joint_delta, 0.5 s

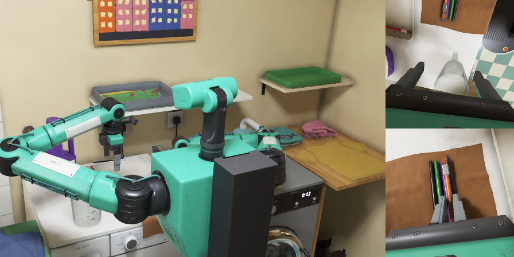R joints 76 40 -85 112 89 -58 -22, 525 -35 33, 2 55 -83, 100 -1 2, 14. L joints 102 46 -80 123 102 -100 -12, 467 171 225, 10 0 -100, -100 1 -10, 101. Torso joints 582. Base. Camera -1005 691 991, 80 -47 -38, -49 -87 5

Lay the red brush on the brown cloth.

R505501504502505495502505 B500500500
